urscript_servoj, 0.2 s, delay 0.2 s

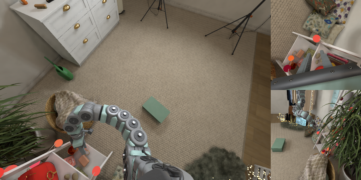R joints -53 5 28 23 99 -36 -13, 323 340 676, -57 33 -76, -78 7 62, 32. Torso joints 137. Base. Camera 268 -28 1439, 31 -18 -93, -50 -87 0
servoj([-0.9224, 0.0958, 0.4929, 0.3928, 1.7315, -0.6229, -0.2343])
rq_move(182)
set_torso([0.137])
set_base([0.000, 0.000, 0.0000])

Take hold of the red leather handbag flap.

servoj([-0.9395, 0.0988, 0.4351, 0.3700, 1.7454, -0.5812, -0.0278])
set_base([0.000, 0.000, 0.0003])
